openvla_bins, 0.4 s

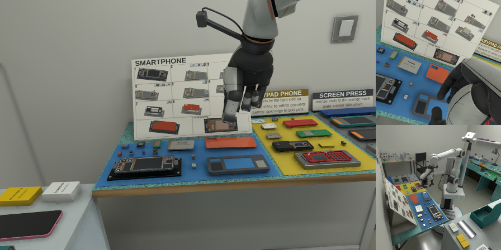R 95 -5 602, -19 96 19, 15 -16 97, 8, tips 24 45 155, 25 86 157, 8 62 105, -14 57 94, -31 56 85. Camera 378, -6 -92 -39

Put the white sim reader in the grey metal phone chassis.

96 130 145 149 136 91 2 129 129 127 129 125 127 128 128 127 128 128 127 128 129 126
